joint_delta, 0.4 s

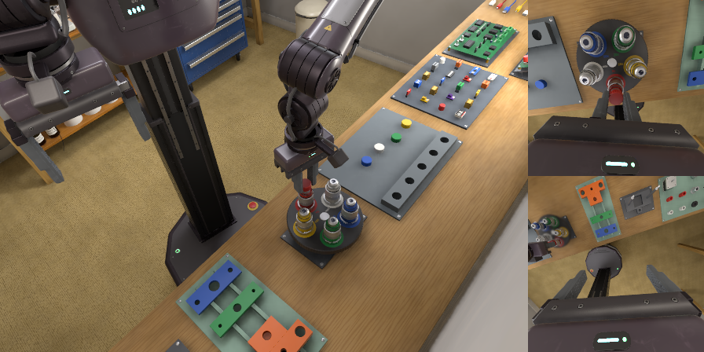R joints -29 136 50 123 -75 37 159, 394 -206 1258, 0 0 -100, 0 -100 0, 110. L joints 84 31 -106 103 -72 -10 160, 422 106 976, 0 0 -100, -1 -100 0, 25. Torso joints 884. Base. Camera 813 -184 1581, -58 29 -76, 55 83 -10

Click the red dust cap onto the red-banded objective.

L486496494486513490490475 B500500500
